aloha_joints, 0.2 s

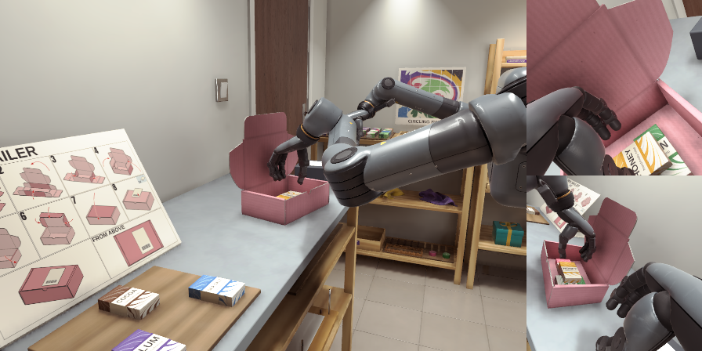R joints 5 72 11 106 107 -67 -19, 537 -357 1018, 3 34 -94, 79 57 23, 35, tips 17 21 124, 26 72 125, 6 73 124, -15 73 120. L joints 62 18 -59 89 28 -81 63, 625 -103 957, 5 -2 -100, -98 19 -5, 48, tips 17 -13 123, 26 -79 125, 6 -76 124, -15 -76 121. Torso joints 632. Base. Camera 173 938 1240, 45 -86 -24, -89 -46 -1
[1.086, 0.314, -1.022, 1.553, 0.486, -1.414, 1.098, 0.50, 0.017, -0.013, 0.123, 0.026, -0.079, 0.125, 0.006, -0.076, 0.124, -0.015, -0.076, 0.121, 0.090, 1.260, 0.185, 1.857, 1.868, -1.164, -0.326, 0.36, 0.017, 0.021, 0.124, 0.026, 0.072, 0.125, 0.006, 0.073, 0.124, -0.015, 0.073, 0.120, 0.632, 0.000, 0.000, 0.000]

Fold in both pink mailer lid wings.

[1.069, 0.404, -0.951, 1.651, 0.533, -1.459, 1.043, 0.48, 0.017, -0.016, 0.123, 0.026, -0.078, 0.125, 0.006, -0.077, 0.124, -0.015, -0.074, 0.121, 0.095, 1.259, 0.161, 1.862, 1.836, -1.096, -0.171, 0.36, 0.017, 0.021, 0.124, 0.026, 0.072, 0.125, 0.006, 0.073, 0.124, -0.015, 0.073, 0.120, 0.632, 0.000, 0.000, 0.000]
